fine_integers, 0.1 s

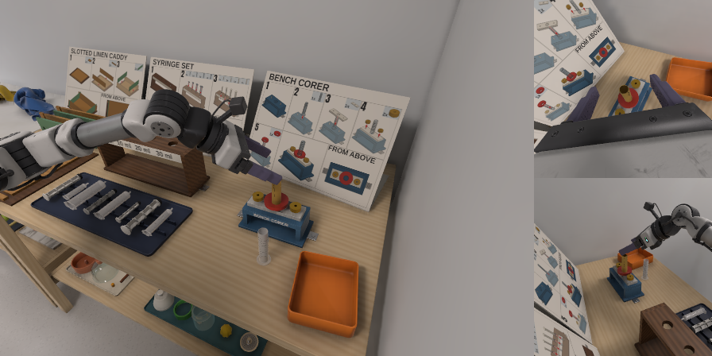R 739 -323 190, 44 -67 -60, -84 -54 -1, 90. Base. Camera 272 -501 529, 74 29 -60, 36 -93 -1
73867,-32339,18980,21785,-11870,11006,9000,0,0,0

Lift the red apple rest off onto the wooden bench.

73869,-32396,18794,21781,-11879,11011,9000,1,1,0
